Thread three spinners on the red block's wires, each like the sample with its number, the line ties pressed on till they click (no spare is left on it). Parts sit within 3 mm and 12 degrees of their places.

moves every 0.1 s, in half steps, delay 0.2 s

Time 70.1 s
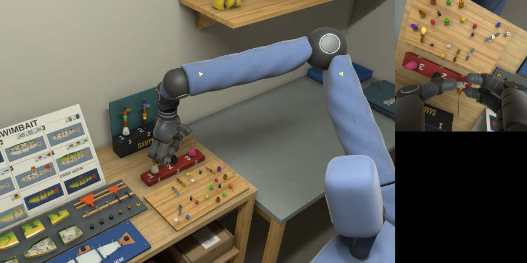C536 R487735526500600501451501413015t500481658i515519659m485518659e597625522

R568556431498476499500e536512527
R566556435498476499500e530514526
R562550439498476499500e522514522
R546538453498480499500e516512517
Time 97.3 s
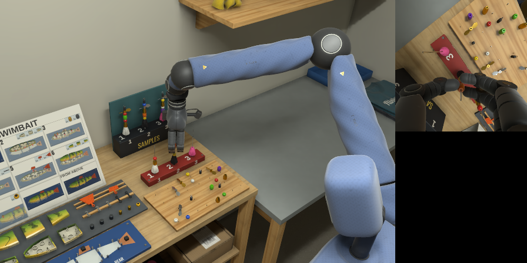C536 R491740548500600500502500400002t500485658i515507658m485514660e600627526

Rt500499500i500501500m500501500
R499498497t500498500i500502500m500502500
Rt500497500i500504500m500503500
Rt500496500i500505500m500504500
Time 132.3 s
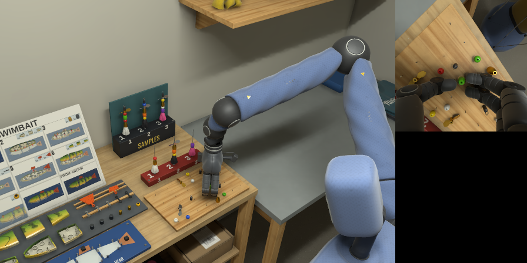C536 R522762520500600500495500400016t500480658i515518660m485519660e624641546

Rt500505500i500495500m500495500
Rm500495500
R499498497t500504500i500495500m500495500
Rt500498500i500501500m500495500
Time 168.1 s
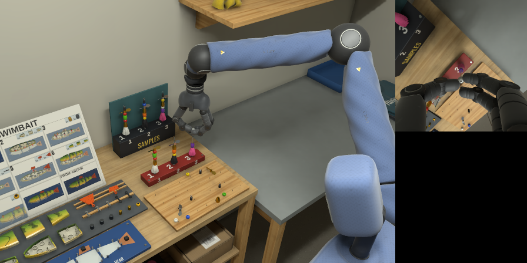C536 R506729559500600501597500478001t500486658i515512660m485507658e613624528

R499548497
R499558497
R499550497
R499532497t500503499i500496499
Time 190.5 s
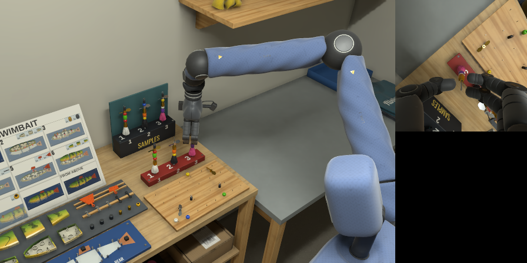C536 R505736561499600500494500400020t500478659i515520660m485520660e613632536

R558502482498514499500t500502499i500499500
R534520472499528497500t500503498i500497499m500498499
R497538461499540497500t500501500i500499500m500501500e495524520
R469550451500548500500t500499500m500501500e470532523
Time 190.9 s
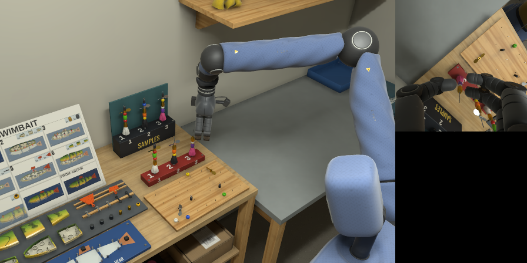C536 R516732559499600500490500400016t500480659i515519660m485518660e625630537

R454560444500552500500t500499501
R451562442500556500500
R451562442500554500500
R453556445500552500500e447544521
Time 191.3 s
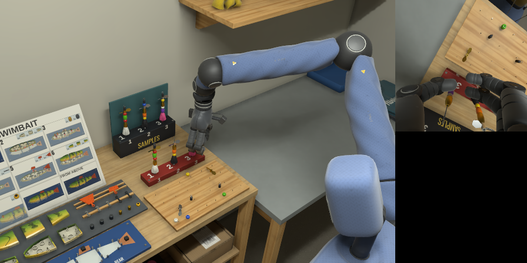C536 R513740552500600501462500407015t500480658i515518660m485519660e621636541

R465542458499544502500e462534514
R478524473499532502500
R491510487499518502500
hold
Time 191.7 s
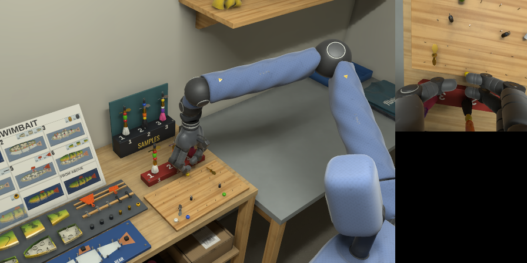C536 R502755540500600500427500432016t500480658i515518660m485519660e610644545

hold
hold
R500504496
R500512496
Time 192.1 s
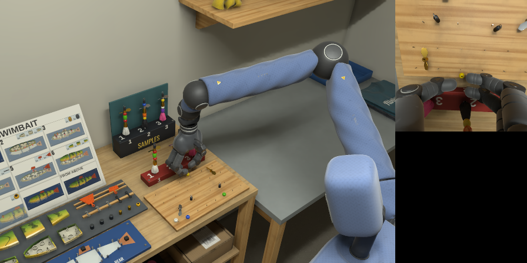C536 R501756538499600500422500438016t500480658i515518660m485519660e609646546

R499520497
R498522499
R499520497
R499512497
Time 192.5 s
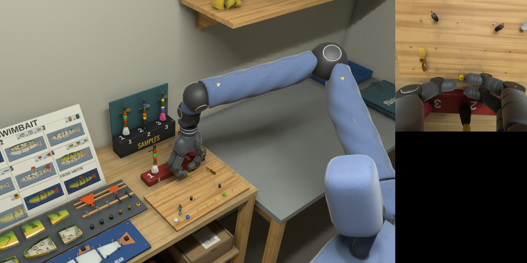C536 R501759538499600500422500437016t500480658i515518660m485519660e609648547

R499504497
hold
Rt500505500i500496500m500495500
hold
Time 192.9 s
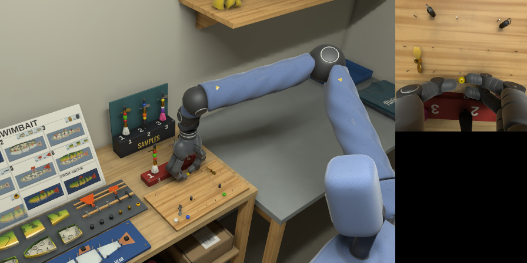C536 R501762538499600500422500437016t500480658i515518660m485519660e608649548

Ri500496500m500495500
Rt500503500i500496500m500495500
Rt500498500i500500501m500495500
Rm500495500
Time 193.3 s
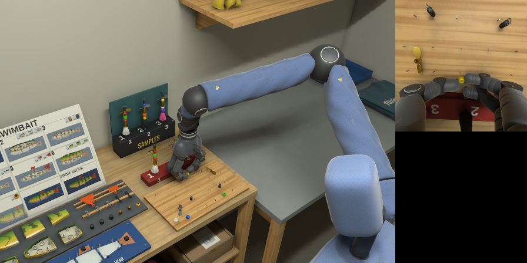C536 R501762538499600500422499437007t500485658i515515660m485514660e608650548

Rm500495500
Rt500502500i500499500m500500499
Rt500504499i500497499m500500499
Rt500506498i500496498m500499498
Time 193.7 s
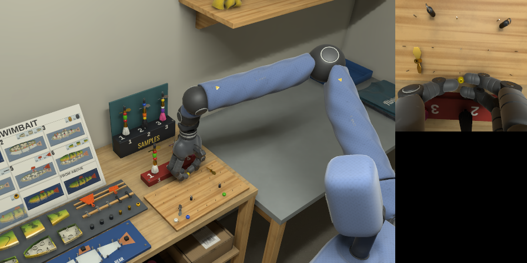C536 R501762538499600500422499437005t500483658i515514660m485508660e608650548

hold
Ri500496499m500498499
hold
hold
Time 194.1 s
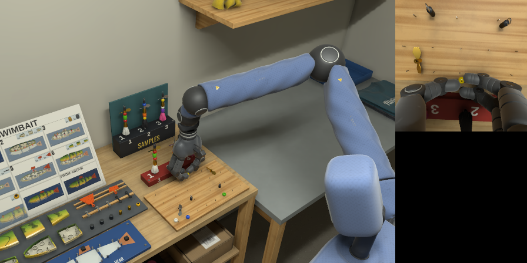C536 R501762538499600500422499437001t500487657i515513659m485508658e608650548

R499494497t500503499i500495499m500499500
R499490497
R500486496
R500480496
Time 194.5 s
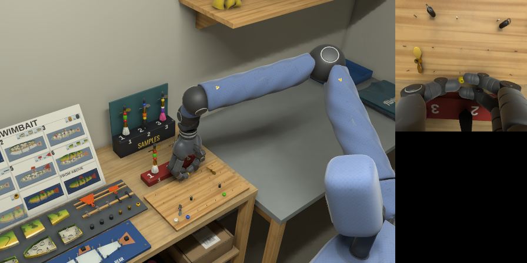C536 R501762538499600500422499437001t500487658i515513660m485507658e608649548

R499458497
R500434500t500504498i500495498m500499500e510462476
R501416503e511432452
R503404508e511430447
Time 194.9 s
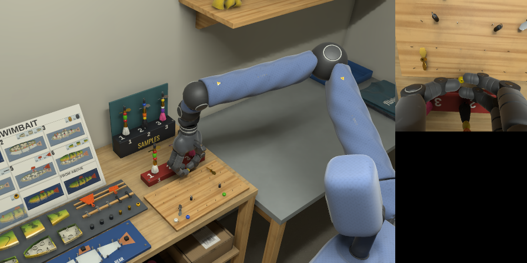C536 R501755538499600500422499437000t500487658i515512660m485506658e609647547

R503402521e510446458
R504410536e509462469
R505422552e504466470
R507434562e498458459
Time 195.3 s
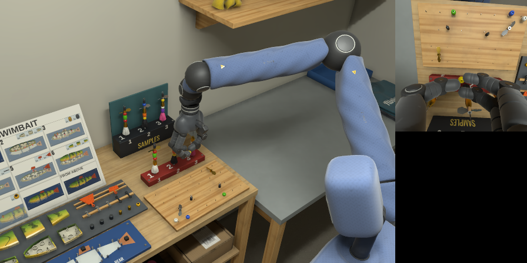C536 R502736542499600500422499437000t500487658i515512660m485505658e612633537

R509460567e492470467
R511482568e490492488
R508500555
R504506536
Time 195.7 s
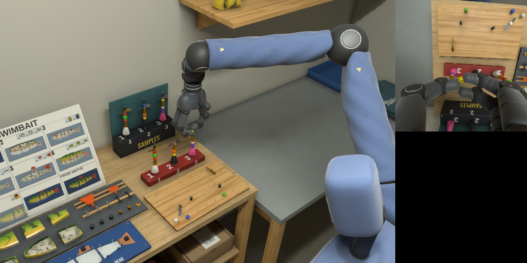C536 R504725556499600499422499437000t500487658i515512660m485505658e613625529

R503504513
hold
hold
hold
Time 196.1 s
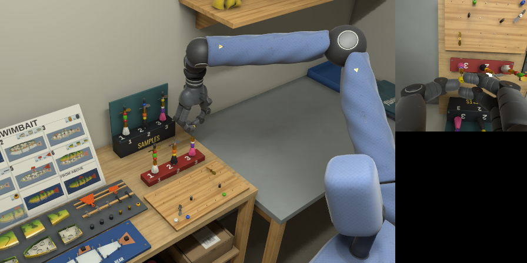C536 R505726563500600499422499437000t500487658i515512660m485505658e612626530

hold
R499500497
R498502495
R498504495
R500506496
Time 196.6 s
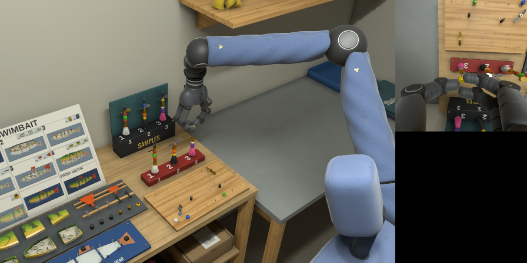C536 R505726563500600500422500437000t500487658i515512660m485505658e613626530

R502508496
R501508498
hold
hold
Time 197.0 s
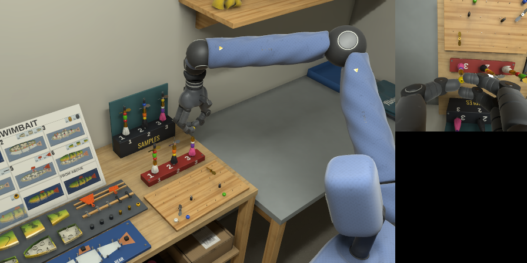C536 R505728562499600500422500437000t500487658i515512660m485505658e613627531

hold
R500508496
R500520496
R499528497
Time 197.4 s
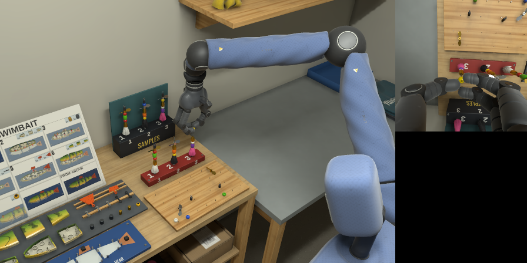C536 R505728562499600500422500437000t500487658i515512660m485505658e613628531

R500526496i500496498
R500516496t500501499i500498499
Rt500499500i500501500m500501500
Rt500498500i500502500m500502500
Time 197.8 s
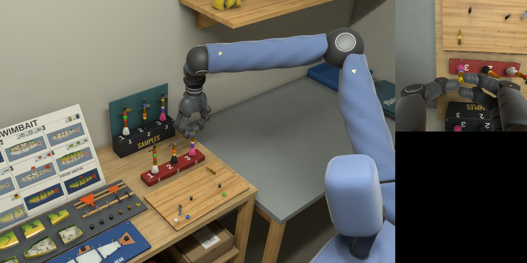C536 R505734562500600500422500437000t500487658i515512660m485505658e613630534

Rt500496500i500503500m500504500
Rt500496500i500504500m500505500
Rt500492500i500507500m500512501
Rt500495500i500505500m500511502
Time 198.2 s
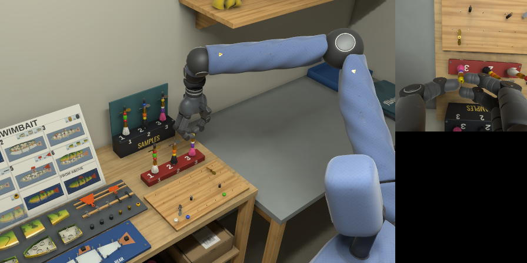C536 R505735562499600500422500437004t500484658i515514660m485507658e613631534

hold
hold
hold
Rt500501500
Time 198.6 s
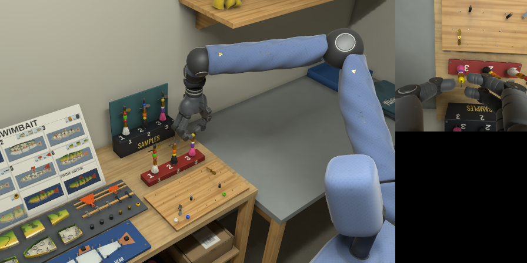C536 R505735562499600500422500437019t500478658i515520660m485518659e613631535

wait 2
R499484497
R500472496
R511462483e506480483
R521464468t500503500i500496499m500497500
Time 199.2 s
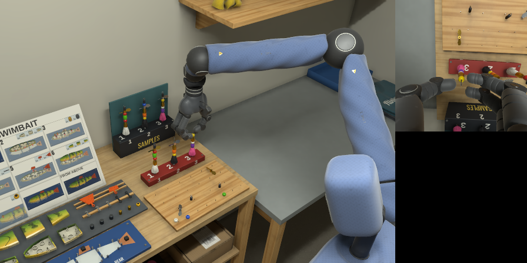C536 R505733562499600500422499437019t500479658i515520660m485519660e613630534

R520482443500502500500t500502500i500498499m500499500
R512508423500504500500t500503500i500497499m500498500
R498530410501512498500t500501500
R486540403501520498500i500498500e487518513
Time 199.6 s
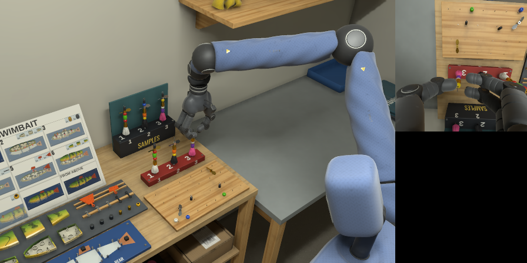C536 R508728554499600500421500438015t500481658i515518660m485518660e618626531

R479544398498526499500i500499500m500499500e478522513
R479544398497530501500t500499500i500501500m500501500e471526517
R478544400499534502500t500501500i500499500m500499500e469528518
R479544398499536502500t500501500i500500501e461530516
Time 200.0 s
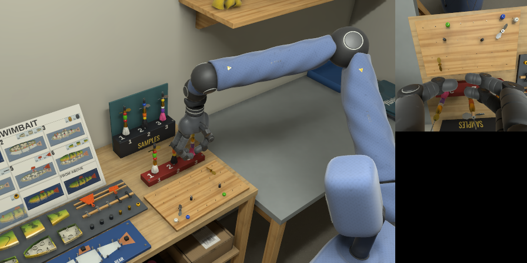C536 R506737533500600501413500451013t500482658i515517660m485517660e616629533

R478546397498536499500t500501500e455532513
R478544400497536501500e450532511
R479542403497534501500e449532508
R480538410499530502500e449528504
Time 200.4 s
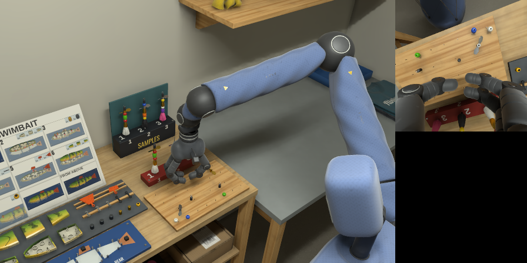C536 R502746515500600501404500473012t500482658i515517660m485516660e607634535

R486530430500524500500
R490520453500518500500
R496508476497510501500
hold
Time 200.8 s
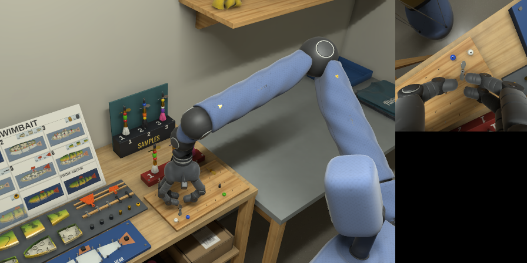C536 R497755496500600501400500497012t500482658i515517660m485516660e596639535

R501498498
R499498497500500500500
R497500496
R498506499500496500500
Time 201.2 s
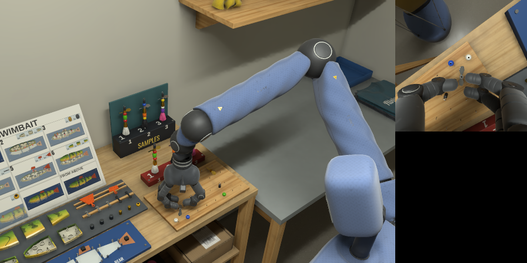C536 R497756494499600500400499499012t500482658i515517660m485516660e595640536

R499514502500494500500
R499520502500496500500
R501526498
R500522496
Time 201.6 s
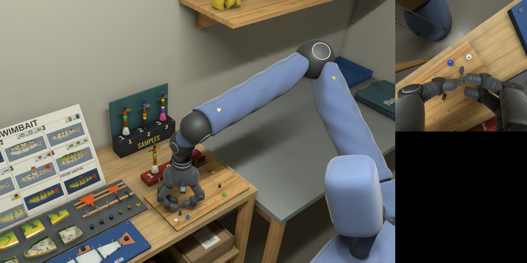C536 R497758494499600500400499497012t500482658i515517660m485516660e595641536

R499512497
R499504497
Rt500504500i500496500m500496500
Ri500495500
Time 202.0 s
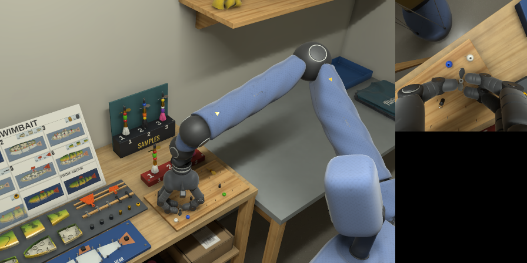C536 R497762494499600500400499497012t500482658i515516660m485516660e593644538

Rm500496500
Rt500503501i500496501m500496501
Rt500503501i500496501m500496501
Rt500498501i500501501m500499501
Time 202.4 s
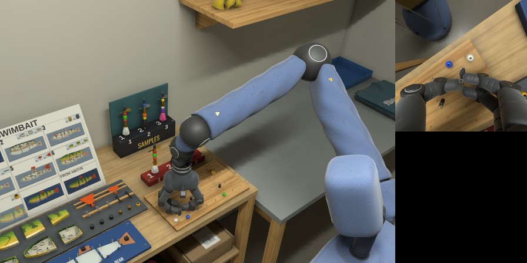C536 R497762494499600500400499497004t500486658i515512659m485512659e593644538

Rt500500499i500499499m500500499
Rt500502498i500498498m500499498
Ri500499499m500499499
Ri500498500m500498500
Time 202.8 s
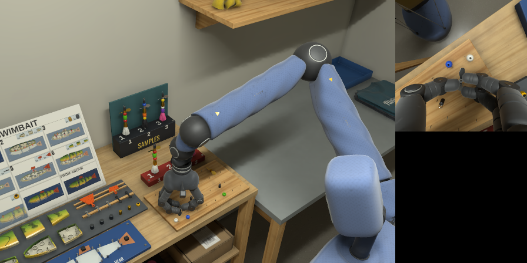C536 R497762494499600500400499497003t500486658i515511660m485511660e593644538

hold
hold
R499498497
R499494497e502496496
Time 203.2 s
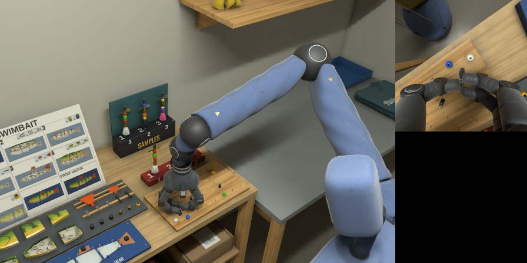C536 R497762494499600500400499497002t500486658i515511659m485511659e593644538

R499492497
R501488498
R500476500
R501462507500498500500
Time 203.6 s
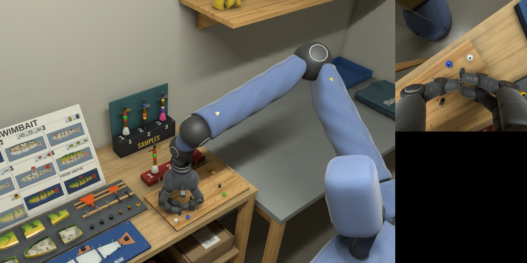C536 R497762494499600500400499497002t500486658i515511660m485510660e593643537

R503454521500490500500
R505454538500478500500e530474493
R507456553500464500500e534472490
R505456561500454500500e534472490
